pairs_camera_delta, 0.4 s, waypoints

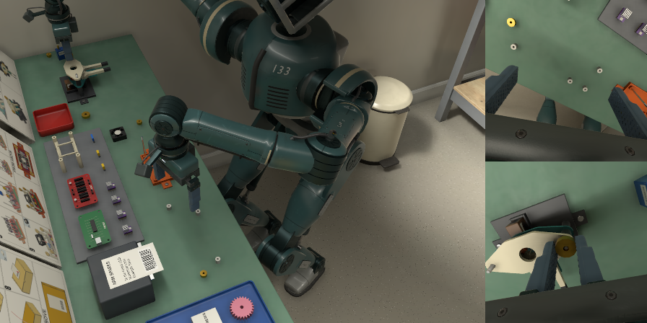R -536 -333 1592, -2 69 72, -31 -69 65, 23. L -142 60 1115, -2 69 72, -68 -54 50, 110. Base. Camera 1839, 2 -69 -72

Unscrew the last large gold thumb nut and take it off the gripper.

R: position x=+0 y=+2 z=+1 rotation rx=+0.7 ry=-35.5 rz=-37.7 grip=-12 | L: position x=+0 y=+0 z=+0 | base forward=+0 left=+0 turn_left=+0.0
